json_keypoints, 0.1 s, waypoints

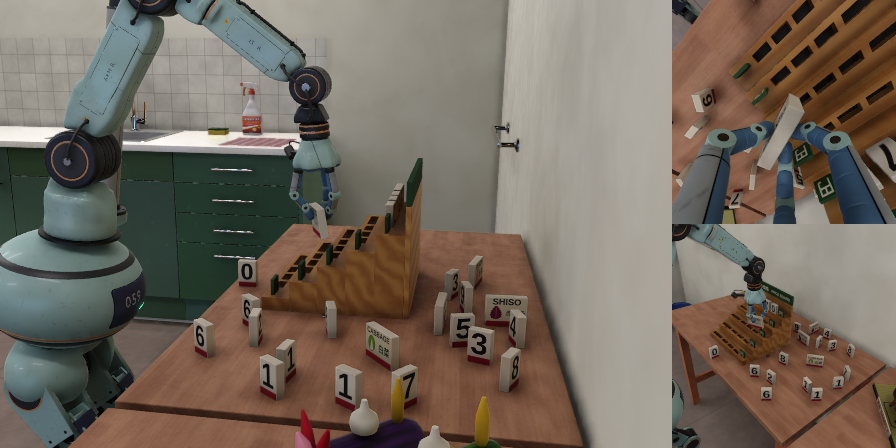R 471 27 1019, 7 3 -100, 93 35 8, 17, tips 0 -21 147, 12 7 146, -11 8 146. Base. Camera 754 -1328 1333, -18 95 -24, 98 18 0
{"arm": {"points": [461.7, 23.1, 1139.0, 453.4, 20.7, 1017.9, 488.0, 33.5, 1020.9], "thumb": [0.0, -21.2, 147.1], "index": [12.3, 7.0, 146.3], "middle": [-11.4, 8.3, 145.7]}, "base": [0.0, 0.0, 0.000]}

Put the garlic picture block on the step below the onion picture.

{"arm": {"points": [486.9, 96.0, 1147.7, 486.7, 99.2, 1027.2, 508.8, 104.4, 1029.5], "thumb": [0.0, -14.2, 144.6], "index": [10.2, 3.8, 144.8], "middle": [-6.8, 2.7, 143.1]}, "base": [-0.1, -0.3, 0.000]}
